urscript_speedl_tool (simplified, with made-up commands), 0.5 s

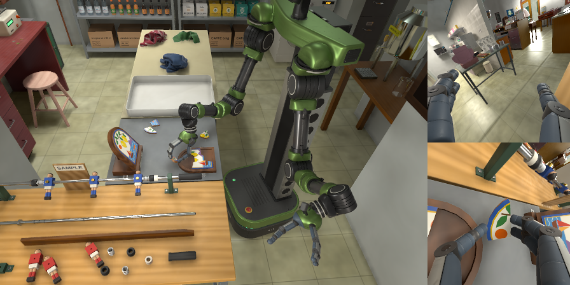R -146 1017 922, -51 64 -57, -76 -65 -5, 36, tips 0 -27 145, 12 26 147, -12 26 147. L 274 824 382, -56 18 -81, -70 42 58, 126, tips 0 75 145, 12 -74 147, -12 -74 147. Base. Camera 1082, 3 70 71, 100 -4 0

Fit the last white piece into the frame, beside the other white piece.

right: speedl(in_tool([0.012, -0.032, -0.018, 0.21, -0.27, 1.22]), a=5)
right: rq_move(212)
right: set_thumb([0.000, 0.000, 0.000])
right: set_index([0.000, 0.000, 0.000])
right: set_middle([0.000, 0.000, 0.000])
left: speedl(in_tool([0.000, 0.000, 0.000, 0.00, 0.00, 0.00]), a=5)
left: rq_move(0)
left: set_thumb([0.000, 0.000, 0.000])
left: set_index([0.000, 0.000, 0.000])
left: set_middle([0.000, 0.000, 0.000])
set_base([0.000, 0.000, 0.000])
